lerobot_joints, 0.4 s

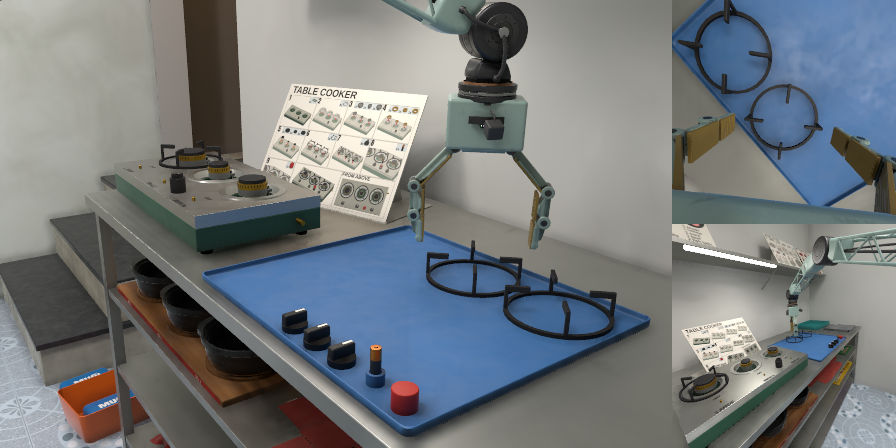R joints 29 68 50 1 63 -74, 957 -503 71, 0 1 -100, -71 70 1, 172. Torso joints 148. Base. Camera 191 -1209 427, 54 79 -30, 83 -56 0
{"j1.pos": 28.6, "j2.pos": 67.5, "j3.pos": 49.6, "j4.pos": 0.6, "j5.pos": 63.2, "j6.pos": -74.4, "grip.pos": 98, "t1.pos": 148.1, "forward.pos": 0.0, "left.pos": 0.0, "turn_left.pos": 0.0}

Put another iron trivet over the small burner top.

{"j1.pos": 28.6, "j2.pos": 68.6, "j3.pos": 50.0, "j4.pos": 0.5, "j5.pos": 61.6, "j6.pos": -74.3, "grip.pos": 98, "t1.pos": 148.0, "forward.pos": -0.1, "left.pos": 0.1, "turn_left.pos": 0.0}
